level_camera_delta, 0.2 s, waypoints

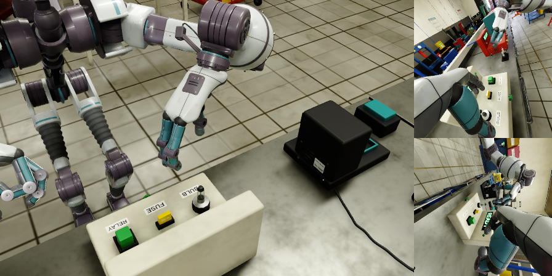R -334 535 387, 38 72 -58, 85 -2 53, 21, tips 24 29 133, 25 87 135, 8 54 92. L -45 539 566, -2 100 -3, 47 4 88, 93, tips 21 -1 153, 34 -114 155, 9 -115 154. Camera 743, 0 68 74, 100 0 0

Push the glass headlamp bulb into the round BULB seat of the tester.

done
